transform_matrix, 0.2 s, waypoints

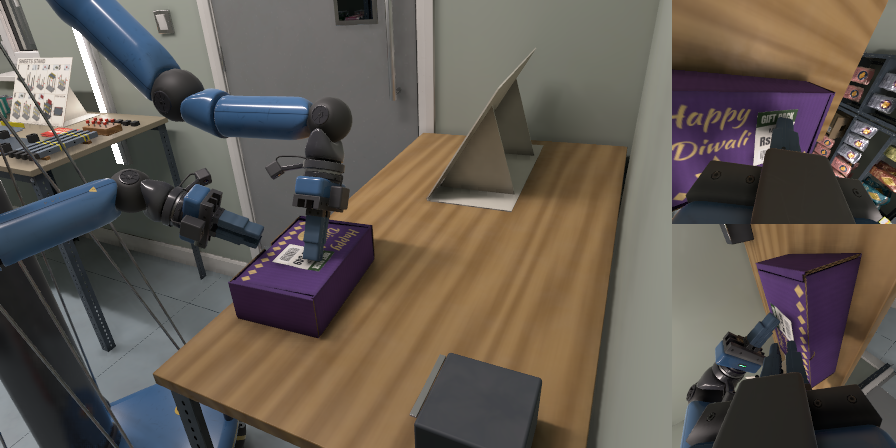R 447 -88 114, 91 -13 -40, -38 17 -91, 11. L 549 -121 90, -20 -46 -86, -36 -79 50, 0. Base. Camera 646 -819 513, -7 88 -47, 99 2 -10
right matrix: -0.183 -0.382 0.906 0.447 -0.977 0.171 -0.125 -0.088 -0.107 -0.908 -0.405 0.114; gripper: 0.011
left matrix: 0.910 -0.360 -0.204 0.549 -0.414 -0.786 -0.459 -0.121 0.004 0.502 -0.865 0.090; gripper: 0.000
base: 0.000 0.000 0.000

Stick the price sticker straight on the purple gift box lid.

right matrix: -0.183 -0.384 0.905 0.445 -0.977 0.172 -0.124 -0.088 -0.108 -0.907 -0.407 0.115
left matrix: 0.911 -0.358 -0.205 0.549 -0.412 -0.789 -0.455 -0.121 0.001 0.499 -0.867 0.085; gripper: 0.005
